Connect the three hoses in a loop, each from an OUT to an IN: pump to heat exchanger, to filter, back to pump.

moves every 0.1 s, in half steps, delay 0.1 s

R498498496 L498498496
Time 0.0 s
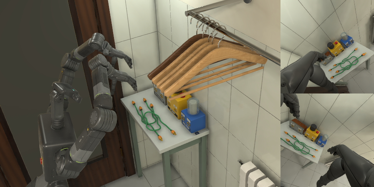C534 R452742617500600500594500534096t515488623i521606624m504606625r487607622l472604602e436724535 L446743674500600500406500466096t515512623i521394624m504394625r487393622l472396602e368739700

R498494496 L498494496
R495484496e503494503 L495484496e512500502
R494472495501500498500e503484505 L494470495501500498500e516494503
R493460496e500472503 L494458495e514482502
R494452495e497464503 L494452495e513472497
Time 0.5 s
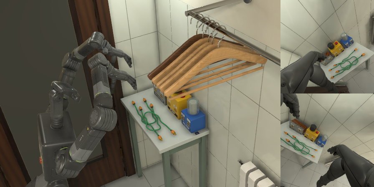C534 R452739617500600500594500534096t515488623i521606624m504606625r487607622l472604602e436723536 L446740674500600500406500466096t515512623i521394624m504394625r487393622l472396602e370739700

R495442496e493458505 L495442496e514464493
R498440496e492456506 L498438496e515462489
R500442497e490456505 L500442497e512460489
R500450497e492456504 L500448497e505460491
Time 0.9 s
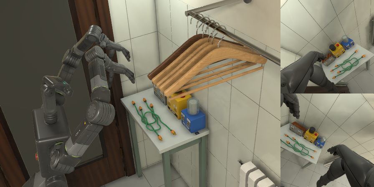C534 R451728616500600500594499534096t515488623i521606624m504606625r487607622l472604602e435715537 L445729674501600500406501466096t515512623i521394624m504394625r487393622l472396602e372732699

R500452497e492456501 L500452497e502460494
R500452497e492456501 L500452497e502460494
R500450497e492456501 L500452497e504460493
R500454497e493458502 L500454497e502462494
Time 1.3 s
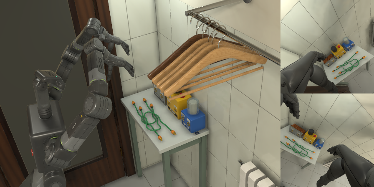C534 R451719616500600500594500534096t515488623i521606624m504606625r487607622l472604602e433706537 L445720674501600500406501466096t515512623i521394624m504394625r487393622l472396602e373724697

R501454498e493458502 L500452497e504462493
R500456497e494458500 L500454497e502462494
R500454497e494458500 L500454497e502462494
R500454497e494458500 L500454497e505462494
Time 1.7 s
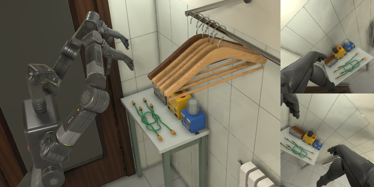C534 R452710617500600500594500534096t515488623i521606624m504606625r487607622l472604602e432698537 L445711674501600500406500466096t515512623i521394624m504394625r487393622l472396602e374716695

R500456497e496458502 L500456497e505464494
R500456497e497458500 L501458496e505464494
R500454497e496458502 L501454496e505462494
R500456497e496458502 L500454497e507464495
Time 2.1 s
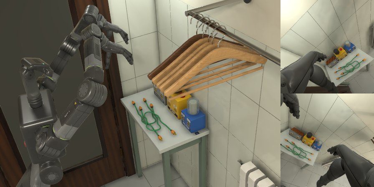C534 R452702617500600500594500535096t515488623i521606624m504606625r487607622l472604602e431689537 L446703674501600500406500466096t515512623i521394624m504394625r487393622l472396602e374709694

R500458497e499460502 L500456497e507466495
R500456497e499460502 L500456497e510466495
R500456497e500460503 L500456497e511466493
R500458497e502460501 L500458497e512470495
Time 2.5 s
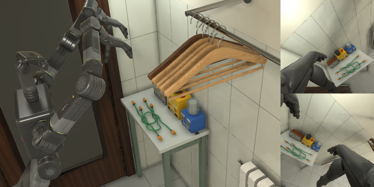C534 R452693617500600500594500535096t515488623i521606624m504606625r487607622l472604602e430682538 L446694674501600500406501465096t515512623i521394624m504394625r487393622l472396602e376702693

R498466496e506464500 L500466497e513476500
R498478496e506474500 L500476497500500500500e514486499
Re506490500 Le513500498
R500496497
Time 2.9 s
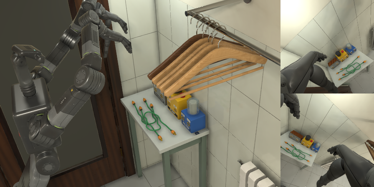C534 R452687617500600500594500535096t515488623i521606624m504606625r487607622l472604602e431675538 L446688674501600500406501466096t515512623i521394624m504394625r487393622l472396602e378697693

hold
R498494496500500500500
hold
hold
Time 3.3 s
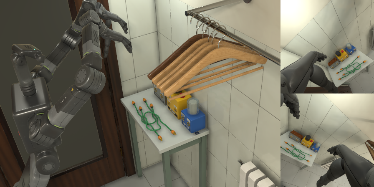C534 R453687617500600500594500534096t515488623i521606624m504606625r487607622l472604602e431675538 L446688674500600500406500465096t515512623i521394624m504394625r487393622l472396602e379698693

Lm500501500
Li498500500m500515500r500508501l500501501
Li496500500m500547485r500538496l502520507
Li495500500m501555465r502563471l505552498
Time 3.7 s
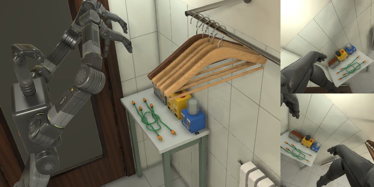C534 R453687617500600500594500534096t515488623i521606624m504606625r487607622l472604602e431675538 L446688674500600500406500466096t515512623i520394624m504403625r487398622l472397603e379698693

Lm502542453r502554450l507563471
Li498500500m502518464r502527451l505542452
Lr501505472
Ll500500482
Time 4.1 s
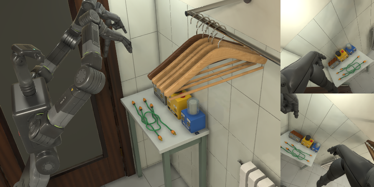C534 R453687617500600500594500534096t515488623i521606624m504606625r487607622l472604602e431675538 L446688674500600500406500465072t515512623i516396624m506456577r489460572l479463570e379698693

hold
Rm500499500 Lm500500499r500500499l501500498
Ri498500500m500485500r500492501l500499501
Ri496500500m500453485r500462496l502480507
Ri495500500m501445465r502437471l505448498
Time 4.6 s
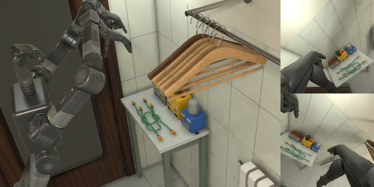C534 R453687617500600500594500534096t515488623i521606624m504603625r487605622l472604602e431675538 L446688674500600500406500465072t515512623i516395624m506456574r490460567l479462560e379698693

Rm502458453r502446450l507437471
Ri498500500m502482464r502473451l505458452
Rr501495472
Rm501498494l500500482
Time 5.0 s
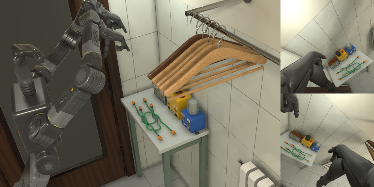C534 R453687617500600500594500534072t515488623i516604624m506545580r489540576l479538579e431675538 L446688674500600500406500465072t515512623i516395624m506456574r490460566l479462560e379698693

hold
R497500497502500501500m500500499r500500499l501500498
R496504502502500504500
R495514512506498508500
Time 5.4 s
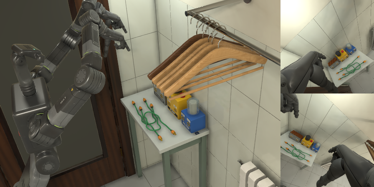C534 R452687617500600500594500534072t515488623i516605624m506543574r490540567l479538561e431675538 L446688674500600500406500465072t515512623i516395624m506456574r490460566l479462560e379698693

R493526523513496516500
R490540533519494521500e525528498
R485550542525494529500e529534496
R476560550530494539500e534544494
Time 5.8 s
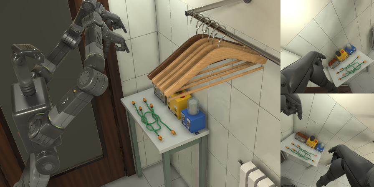C534 R451691622491599507593506537072t515488623i516605624m506544574r490540566l479538560e434678538 L446688674500600500406500466072t515512623i516395624m506456574r490460566l479462560e379698693

R467564554534496550500e539556497
R456562557537500558500e542566497
R450558559540504568500e545576496
R442552559540508579500e543586492
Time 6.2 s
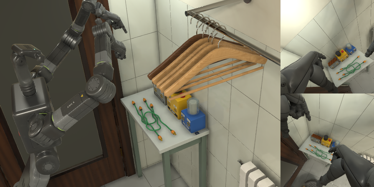C534 R444703634461588527587525542072t515488623i516605624m506544574r490540566l479538560e441688538 L446688674500600500406500466072t515512623i516395624m506456574r490460566l479462560e379698693

R441542554541512590500e542594491
R444528547540516602500e539606486
R452514538538522613500e534612484
R468504528531526624500e527618481
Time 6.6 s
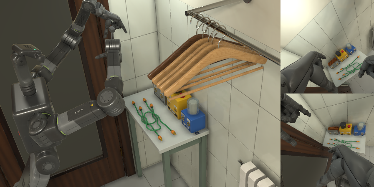C534 R432711646425543550565558548072t515488623i516605624m506544574r490540566l479538560e449705536 L446688674500600500406500465072t515512623i516395624m506456574r490460566l479462560e379698693

R490498518525530631500e518626476
R516498509520530637500e509628477
R540506500515532644500e500630469
R565524492508532648500e490628465
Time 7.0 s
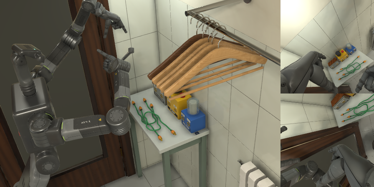C534 R429708652432467566511584553072t515488623i516605624m506544574r490540566l479538560e453728532 L446688674500600500406500465072t515512623i516395624m506456574r490460566l479462560e379698693

R581548482504532650500
R593572474501530650500
R594604467497530649500
R590632459495530648500
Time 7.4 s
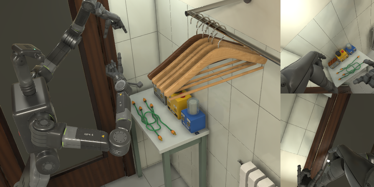C534 R447715650506431572446558561072t515488623i516605624m506544574r490540566l479538560e450752524 L446688674500600500406500466072t515512623i516395624m506456574r490460566l479462560e379698693

R573656452493530644500
R554674446493532638500
R536676442491532628500
R525658440489534612500e456554462
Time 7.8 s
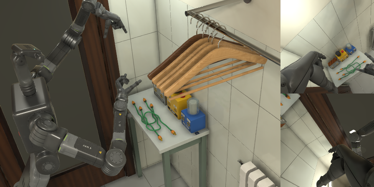C534 R465746641571475566432496573072t515488623i516605624m506544574r490540566l479538560e441772515 L446688674500600500406500466072t515512623i516395624m506456574r490460566l479462560e379698693

R516638440489536596500e466536469
R508624441488536585500e470528474
R494616442489534577500e470526477
R485606443489530569500e471522478
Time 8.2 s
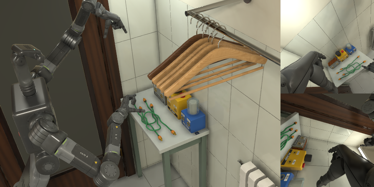C534 R469777629581535547465464587072t515488623i516605624m506544574r490540566l479538560e433781509 L446688674500600500406500466072t515512623i516395624m506456574r490460566l479462560e379698693

R479590448490528558500e476518482
R476574454491524548500
R477562459492522540500
R480546468493516530500
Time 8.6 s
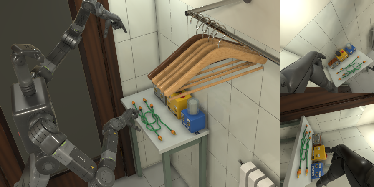C534 R465798618567569529499463593072t515488623i516605624m506544574r490540566l479538560e427785505 L446688674500600500406500466072t515512623i516395624m506456574r490460566l479462560e379698693

R485532477493512520500
R490516487495506512500
hold
R497498497
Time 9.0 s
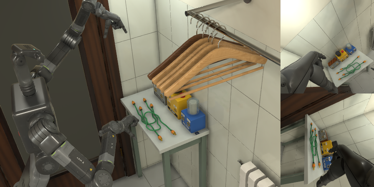C534 R462806613557580520513468594072t515488623i516605624m506544574r490540566l479538560e425787503 L446688674500600500406500465072t515512623i516395624m506456574r490460566l479462560e379698693

hold
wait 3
R497496497
hold
hold
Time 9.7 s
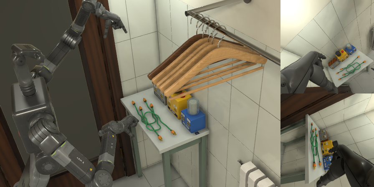C534 R462805613556580520513468594072t515488623i516605624m506544574r490540566l479538560e425787503 L446688674500600500406500465072t515512623i516395624m506456574r490460566l479462560e379698693

hold
hold
B506497505
B517491513
B529484524
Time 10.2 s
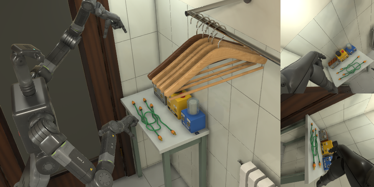C534 R462805613556580520512468594072t515488623i516605624m506544574r490540566l479538560e426787503 L446687675501600500406501465072t515512623i516395624m506456574r490460566l479462560e379698693

B540478532
B549473539
B555471542
B558470545
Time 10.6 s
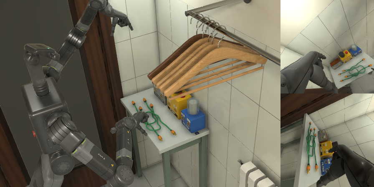C534 R479805621554580526503468595072t515488623i516605624m506544574r490540566l479538560e449787507 L457688681500600500410500456072t515512623i516395624m506456574r490460566l479462560e387698692

B558470546
B555471544
B549475539
B540479532
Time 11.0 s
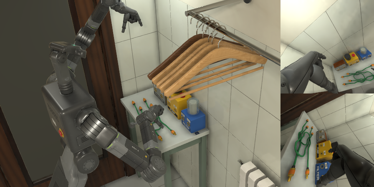C534 R499806635550580532491468594072t515488623i516605624m506544574r490540566l479538560e485787518 L470688691500600500417500445072t515512623i516395624m506456574r490460566l479462560e398698693

L489496498500500500500 B530484524
B518489515
hold
L489496498
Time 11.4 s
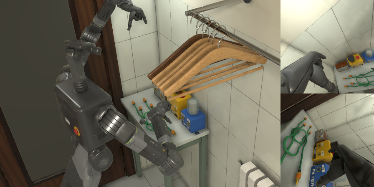C534 R508806642548580535485468593072t515488623i516605624m506544574r490540566l479538560e504787527 L476688697500600500420500440072t515512623i516395624m506456574r490460566l479462560e405698695

hold
hold
hold
hold
